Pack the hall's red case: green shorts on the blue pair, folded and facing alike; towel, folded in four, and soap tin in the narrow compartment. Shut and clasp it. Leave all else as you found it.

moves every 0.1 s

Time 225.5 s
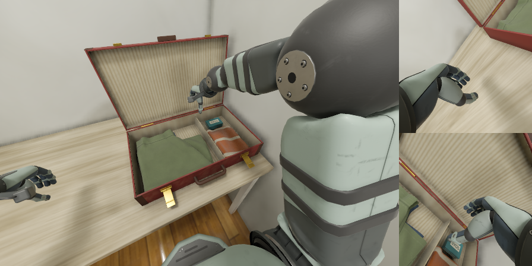C546 R499578367493598516458483589066t513500605i517578605m504578605r490578602e531508274 L400589282500600500542500409031t513482604i518439605m503439605r489439603e384541201 E480546

hold
R502500499
hold
R502498499 L501498499
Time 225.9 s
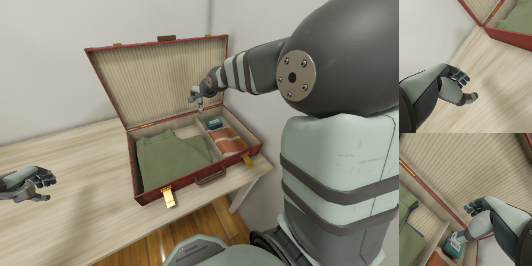C546 R499578366493598516458483589066t513500605i517578605m504578605r490578602e531507274 L400589282500600500542500409031t513482604i518439605m503439605r489439603e384541200 E480546

R501495500e496496501 L501494499e500495501
R501489500e496490501 L501488500e500489501
R501483499e498484501 L502483499e500483501
R502479499e500481501 L502479499e501479501
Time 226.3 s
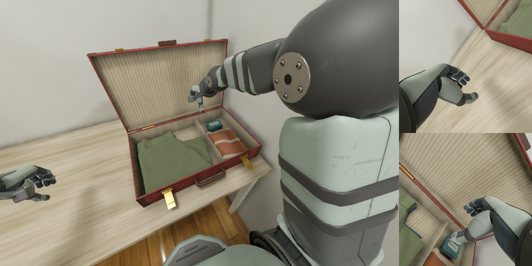C546 R499578366493598516458483589066t513500605i517578605m504578605r490578602e530509274 L401588282500600500542500409031t513482604i518439605m503439605r489439603e384542200 E480546

R502474499e500479500 L502474499e501476500
R501473499e500478500 L501472500e501475500
R501476499e500478501 L501475499e500477501
R501477500e500478501 L501476499e500477501
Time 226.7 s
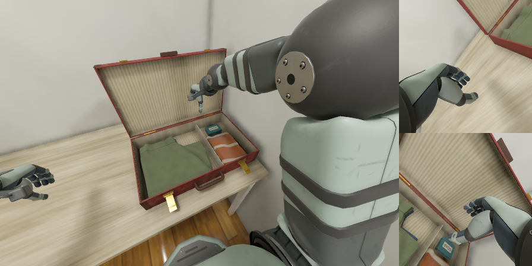C546 R499576366493598516458483589066t513500605i517578605m504578605r490578602e530507273 L400587282500600500542500409031t513482604i518439605m503439605r489439603e385540200 E480546

R501477500e500479501 L501477499e500477501
R501478499e500479501 L501478500e500478501
R502478499e500479501 L502478499e500479501
R502479499e499479502 L502479499e500479501
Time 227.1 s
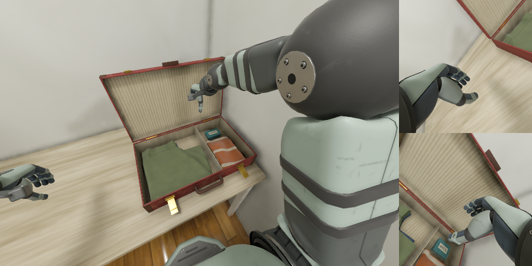C546 R499576366493598516458483589066t513500605i517578605m504578605r490578602e530508273 L401587282500600500542500409031t513482604i518439605m503439605r489439603e385542200 E480546

R501478500e499479502 L501478499e500478501
R501478499e500479502 L501478500e500478501
R501478499e500479501 L501477500e500478501
R502478499e500479501 L502477499e500478501
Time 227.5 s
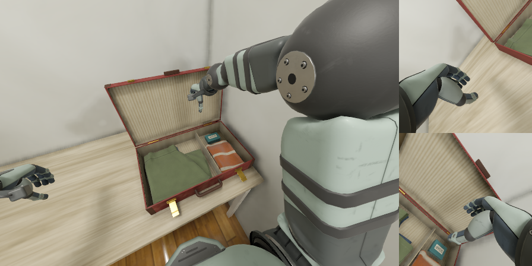C546 R499576366493598516458483589066t513500605i517578605m504578605r490578602e530508273 L400587282500600500542500409031t513482604i518439605m503439605r489439603e385542200 E480546

R502478499e499479502 L502478499e500478501
R502478499e499479502 L501478499e500478501
R501478499e499479502 L501478499e500478501
R501478500e500479502 L501478499e500478501
